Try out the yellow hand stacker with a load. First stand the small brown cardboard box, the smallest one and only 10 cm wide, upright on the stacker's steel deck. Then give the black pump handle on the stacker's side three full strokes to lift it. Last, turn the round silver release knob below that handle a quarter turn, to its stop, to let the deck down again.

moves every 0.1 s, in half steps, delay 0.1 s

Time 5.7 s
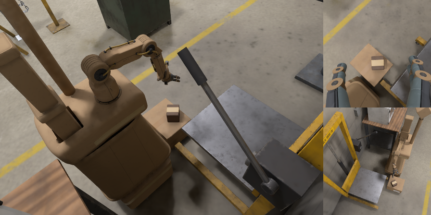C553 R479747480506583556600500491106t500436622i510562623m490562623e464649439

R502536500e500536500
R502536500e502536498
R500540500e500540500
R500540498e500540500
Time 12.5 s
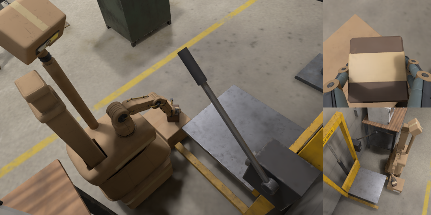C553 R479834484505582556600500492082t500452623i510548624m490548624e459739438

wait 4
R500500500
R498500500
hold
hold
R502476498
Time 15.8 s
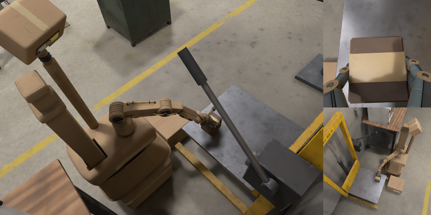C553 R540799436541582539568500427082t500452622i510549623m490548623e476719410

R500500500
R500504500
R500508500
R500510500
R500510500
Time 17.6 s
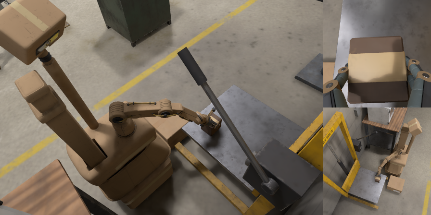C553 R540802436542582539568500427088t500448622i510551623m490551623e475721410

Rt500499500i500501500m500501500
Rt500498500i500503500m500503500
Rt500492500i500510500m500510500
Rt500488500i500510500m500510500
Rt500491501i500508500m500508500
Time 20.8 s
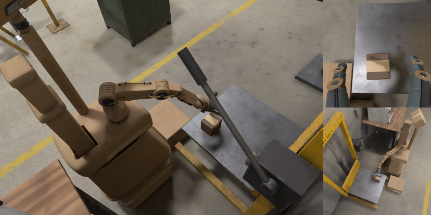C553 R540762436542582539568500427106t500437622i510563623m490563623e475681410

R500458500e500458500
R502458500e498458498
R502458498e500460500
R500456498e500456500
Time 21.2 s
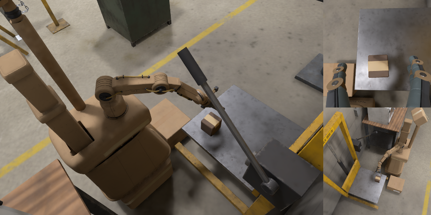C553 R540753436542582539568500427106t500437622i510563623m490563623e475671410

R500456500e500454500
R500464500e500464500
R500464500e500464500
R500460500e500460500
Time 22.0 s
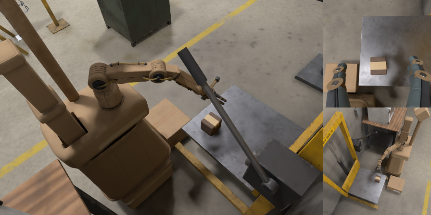C553 R540734436542582539568500427106t500437622i510563623m490563623e475653410

R502464500e500466500
R500466500e500466500
R500462500e500462502
R500460500e500460502
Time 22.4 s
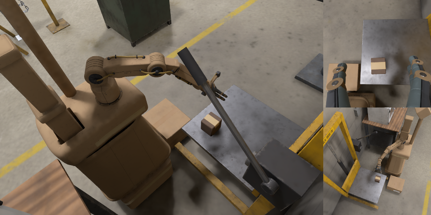C553 R540725436542582539568500427106t500437622i510563623m490563623e475644410

R500458500e500458500
R500456500e500454500
R500462500e500462500
R500462500e500462500
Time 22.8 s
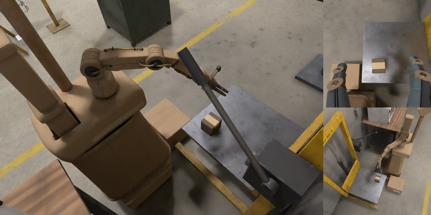C553 R540716436542582539568500427106t500437622i510563623m490563623e475635410

R502460500e498460500
R502460500e500462500
R500462500e500462500
R500468500e498468502
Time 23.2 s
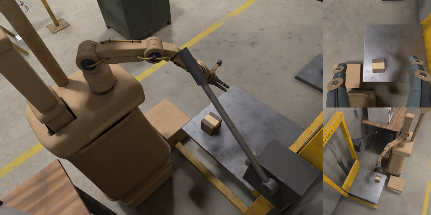C553 R540707436541582539568500427106t500437622i510563623m490563623e475626410

R500474500e498474500
R500480500e498478498
R502486500
R502492500
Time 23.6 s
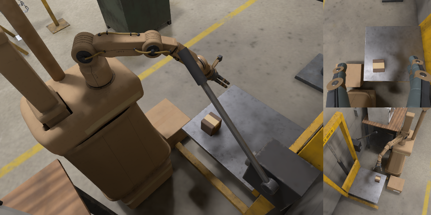C553 R540702436542582539568500427106t500437622i510563623m490563623e475622410

hold
hold
hold
R500494498e500494498
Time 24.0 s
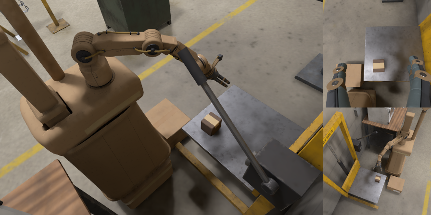C553 R540702436541582539568500427106t500437622i510563623m490563623e475622410

R500480498e500480500
R500466500e500466500
R500462500e500462502
R500466500e500466500
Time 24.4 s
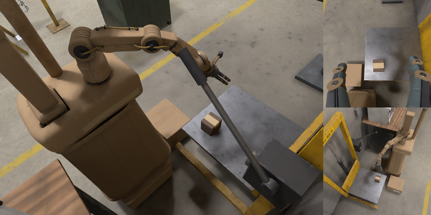C553 R540695436542582539568500427106t500437622i510563623m490563623e475615410

R500480500
hold
hold
hold
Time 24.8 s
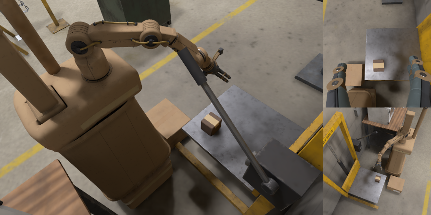C553 R540693436542582539568500427106t500437622i510563623m490563623e475613410

R502496498i500499500
R508482486498502500500t500506500i500494500m500494500
R514466474494502500500t500511500i500488500m500488500
R519448458492504500500t500511500i500489500m500489500
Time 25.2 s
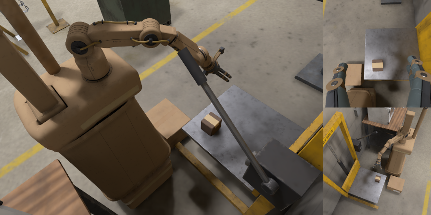C553 R542689433542583537568499426099t500442623i510556624m490556624e476610409

R525430444490506500500t500509499i500489499m500490499
R525414434484508500500t500507499i500489499m500489499
R523404428480510498500t500506500i500489500m500489500
R517400426478512498500t500506500i500495500m500495500
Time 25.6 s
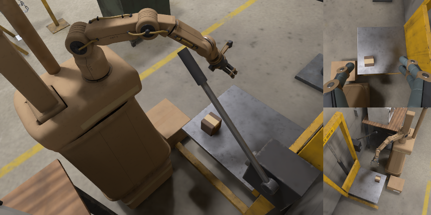C553 R547671419545586525563490423075t500453622i510542623m490543623e475596405

R511400426476512500500t500506500i500494500m500494500
R503398424474514502500t500507500
R495398424472516501500t500500501i500496500m500496500
R487400426468518501500t500511499i500488499m500488499
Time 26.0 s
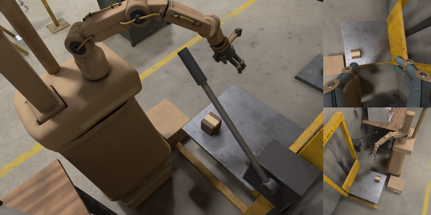C553 R547646400546589501554473420064t500458623i510537623m490537623e471582402

R477402426466522503500t500501499i500499500m500499500
R469404427466524505500t500503499i500502500
R461406429464526507500
R451408431464530507500
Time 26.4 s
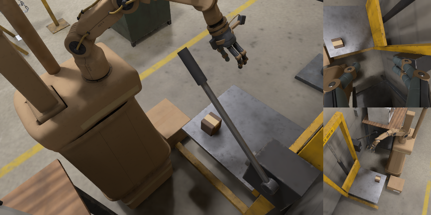C553 R539624383540587470540454421059t500462622i510536623m490536623e464572402

R445410433464532507500
R437414435464534509500
R431420439466538509500
R427428443470538509500
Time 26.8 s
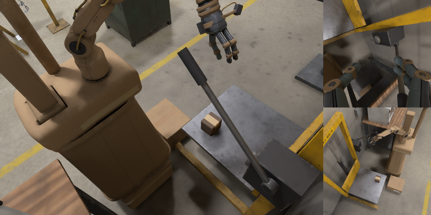C553 R524606368524577441523437426060t500463622i510536623m490536623e458565403

R427440447474536512500t500503500i500497500m500497500
R433468451480534516500t500505500i500495500m500495500
R443494457486530518500t500505500i500495500m500495500
R457510467492522518500t500505500i500495500m500495500
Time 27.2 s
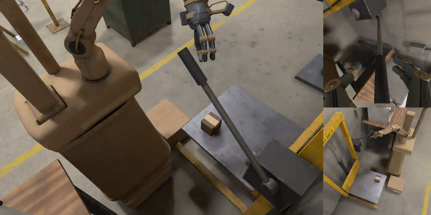C553 R510599358502570429513429430051t500467622i510532623m490532623e456563402

R470516479496516516500t500505500i500495500m500495500
R484512490498508510500t500505500i500495500m500495500
Rt500505500i500495500m500495500
Rt500505500i500495500m500495500
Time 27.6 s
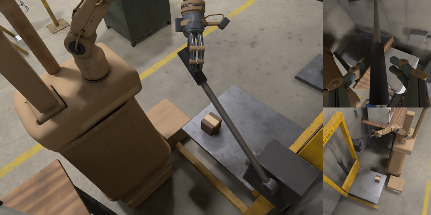C553 R506601355494569428514429431041t500472622i510528623m490528623e457564401

Rt500505500i500495500m500495500
Rt500505500i500495500m500495500
R502500500t500505500i500495500m500495500
Rt500505500i500495500m500495500
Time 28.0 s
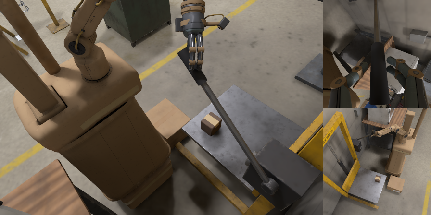C553 R506601355494569428514429431030t500478622i510522623m490522623e457564401

Rt500504500i500495500m500495500
Rt500504500i500495500m500495500
Rt500505500i500501500m500501500
Rt500506498i500496498m500495498
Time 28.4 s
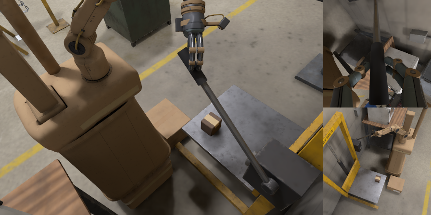C553 R506601355494569428514429431024t500481622i510519623m490519624e457564401

Rt500517493i500486495m500486495
Rt500526486i500477491m500477491
Rt500527484i500476490m500476489
Rt500528484m500476489
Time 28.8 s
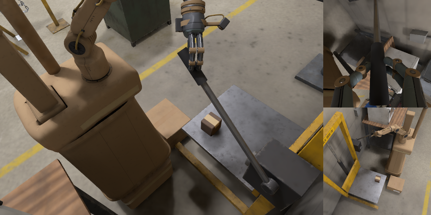C553 R506601355494569428514429431020t500484621i510517622m490518623e457564401

hold
Rm500476490
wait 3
R502500502
hold
hold
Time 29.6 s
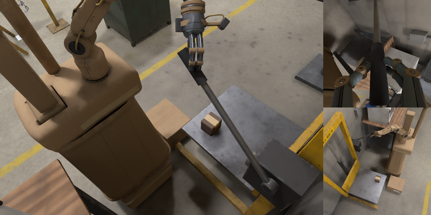C553 R506601355494569428514429431019t500484621i510517622m490518623e457564401

R496508510498500498500
R490522518494500496500
R479544532488502492500
R469566541482502486500
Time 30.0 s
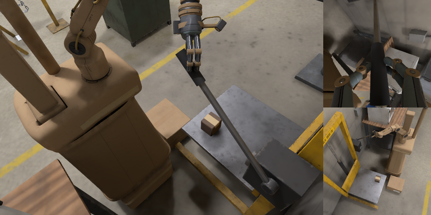C553 R504606358496565424511425435019t500484621i510518622m490518623e454561403

R461592549478500480500
R459614555474500478500
R459634553472502475500
R463648547471502471500t500526485i500476490m500474488
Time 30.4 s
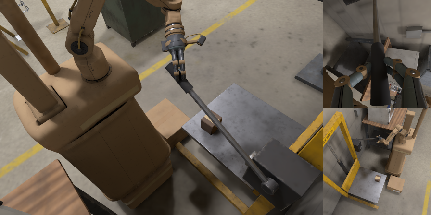C553 R495629369507548412497412452019t500485621i510518622m490519623e456564412

R471654537469502471500
R479652528470502473500
R488640518474500476500
R496622510478500478500
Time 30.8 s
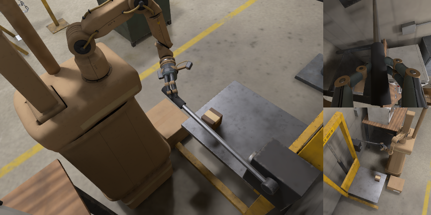C553 R490664375515519403476406478019t500485621i510518623m490519623e471597425

R500594504484500482500
R500564502492500488500
R500512504502500498500
R500462504512500508500
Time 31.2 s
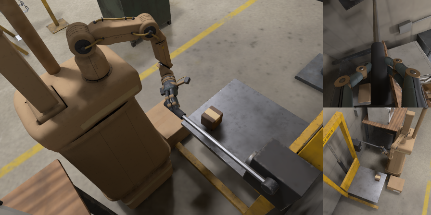C553 R490672375516513402471406482019t500485621i510519623m490519623e471615426

R502422502520502516500t500526485m500475489
R504392500526502520500
R512370492530502525500
R520354482532502527500
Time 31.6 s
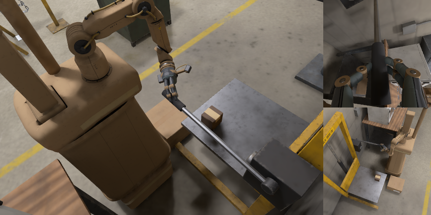C553 R491652374513532406484407467019t500485621i510519623m490519623e468583422

R529346471533500529500
R537348461533500531500
R543360453531500529500
R545376451530500525500
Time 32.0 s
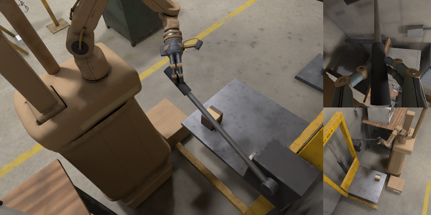C553 R498620365503556417503417444019t500485621i510519623m490519623e452560408

R543398455524500520500
R539420459520500516500
R531444471514498512500
R520466482508498508500
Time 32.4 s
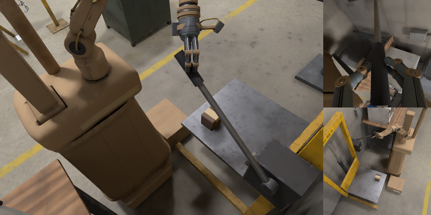C553 R506602356494569428514429431019t500485621i510519623m490519623e456563402

R502496502500500500500
R486526522492500492500
R471560537484500486500
R461590551478500480500
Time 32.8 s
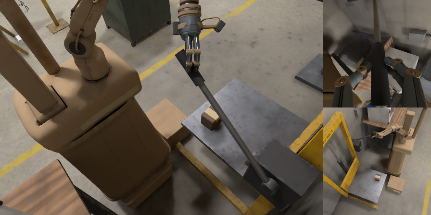C553 R503608360498564423510423436019t500485621i510519623m490519623e453560404

R455622559472502475500
R453648559469502471500
R461658549467502469500
R471660539469502469500
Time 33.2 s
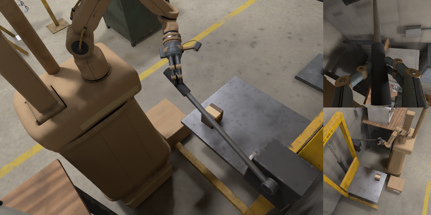C553 R493638371509541409492409459019t500485621i510519623m490519623e461570416

R479658528471500469500
R490652518473500471500
R496628508478502478500
R500596502484502484500
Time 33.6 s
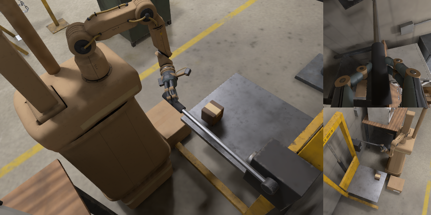C553 R490669375515515402473406481019t500485621i510519623m490519623e472608426

R500540502496500492500
R500480504510500502500
R500430504520502512500
R502400500524502518500
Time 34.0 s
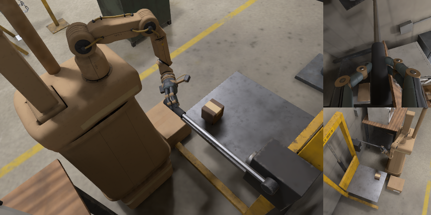C553 R490664375515521403476406476019t500485621i510519623m490519623e472605426

R510376494528502523500
R516356484532502527500
R527348472533502529500
R535346463535502529500
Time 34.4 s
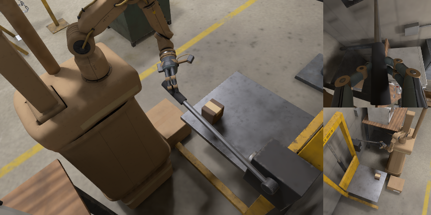C553 R494634370508546412495412454019t500485621i510519623m490519623e461569415

R543354455533502529500
R547370451530500527500
R545392453526500522500
R541412457522500518500
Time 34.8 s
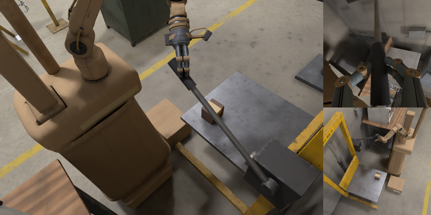C553 R502611361498563423509423437019t500485621i510519623m490519623e452560405

R533434465516500512500
R524456476510498508500
R510484494504498502500
R494510510496500496500
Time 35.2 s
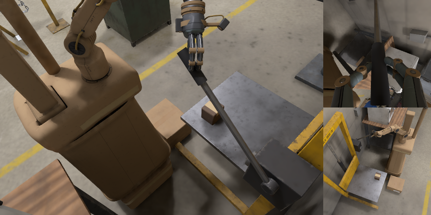C553 R506602356494569428514429431019t500485621i510519623m490519623e457564401

R482536526490500490500
R471558537486500486500
R463582545480502482500
R459604551476502478500
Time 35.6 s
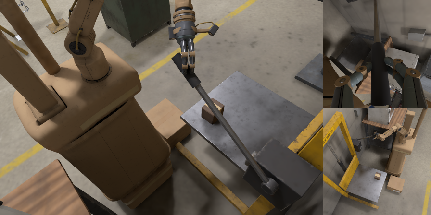C553 R499617364502557418505418443019t500485621i510519623m490519623e452560406

R459626551472502473500
R461644549471502471500
R469652539471502471500
R477652530471502471500
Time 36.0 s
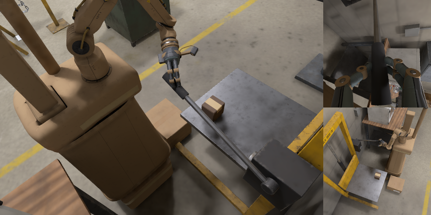C553 R492644372511536407489408462019t500485621i510519623m490519623e464575418

R486642520472502473500
R494628512478500478500
R498604506484500482500
R500576502488502486500
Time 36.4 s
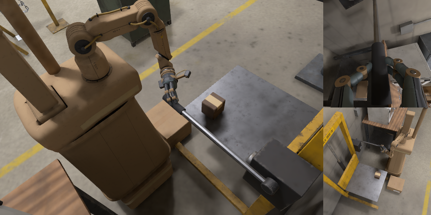C553 R490671375516514402473406482019t500485621i510519623m490519623e471610426

R500522502500502496500
R500464504512500506500
R502410502522502516500
R506372496530502525500
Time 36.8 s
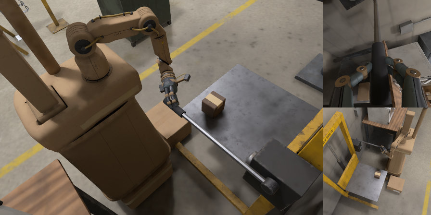C553 R490665375515520403476406477019t500486621i510519623m490519623e472601426

R516350486534502527500
R524342476535502529500
R535340465535502531500
R545340451535502531500
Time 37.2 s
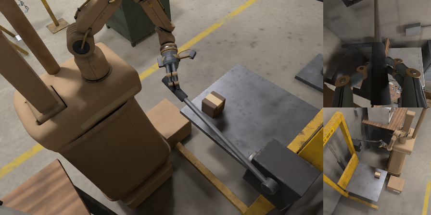C553 R496627368505551414498414449019t500485621i510519623m490519623e457565413

R551352445533500529500
R549378445530500525500
R543408453522500520500
R531438469514498512500
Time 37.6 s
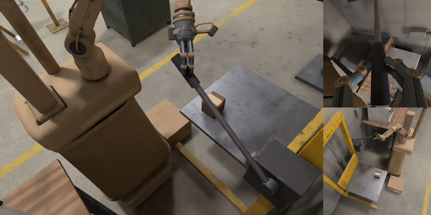C553 R504606358495566425511426434019t500485621i510519623m490519623e454562403

R518464482508498506500
R510482492504500502500
hold
hold
